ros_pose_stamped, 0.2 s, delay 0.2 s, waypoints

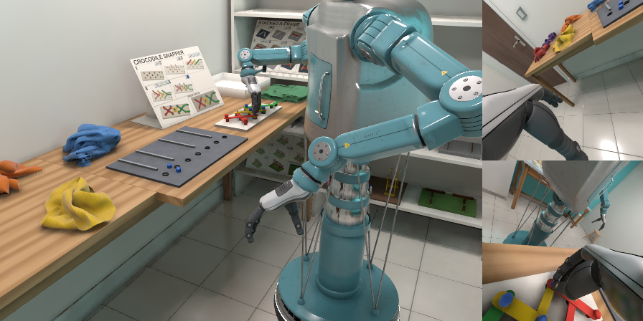R 243 -466 53, -1 0 -100, -7 100 0, 2, tips 15 39 124, 23 53 125, 6 57 125. L 348 400 27, 0 0 -100, -100 0 0, 96, tips 15 12 123, 21 -106 124, 4 -106 125. Base. Camera 540 1181 569, -13 -90 -41, -99 14 0
right_pose: {position: {x: 0.2429, y: -0.4662, z: 0.0534}, orientation: {x: 0.036, y: -0.999, z: -0.001, w: 0.006}}
right_gripper: {position: 0.0015}
right_thumb: {thumb_x: 0.0152, thumb_y: 0.0387, thumb_z: 0.1237}
right_index: {index_x: 0.0233, index_y: 0.0533, index_z: 0.1250}
right_middle: {middle_x: 0.0059, middle_y: 0.0572, middle_z: 0.1247}
left_pose: {position: {x: 0.3481, y: 0.3998, z: 0.0273}, orientation: {x: 0.707, y: -0.707, z: 0.000, w: 0.000}}
left_gripper: {position: 0.0960}
left_thumb: {thumb_x: 0.0152, thumb_y: 0.0120, thumb_z: 0.1231}
left_index: {index_x: 0.0212, index_y: -0.1056, index_z: 0.1242}
left_middle: {middle_x: 0.0041, middle_y: -0.1062, middle_z: 0.1253}
base: {forward: 0.0000, left: 0.0000, turn_left: 0.000}

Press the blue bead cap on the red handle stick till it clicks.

right_pose: {position: {x: 0.2429, y: -0.4662, z: 0.0414}, orientation: {x: 0.036, y: -0.999, z: -0.001, w: 0.006}}
right_gripper: {position: 0.0000}
right_thumb: {thumb_x: 0.0157, thumb_y: 0.0434, thumb_z: 0.1223}
right_index: {index_x: 0.0233, index_y: 0.0513, index_z: 0.1240}
right_middle: {middle_x: 0.0058, middle_y: 0.0554, middle_z: 0.1240}
left_pose: {position: {x: 0.3488, y: 0.3993, z: 0.0280}, orientation: {x: 0.707, y: -0.707, z: 0.000, w: 0.000}}
base: {forward: 0.0001, left: 0.0002, turn_left: 0.000}
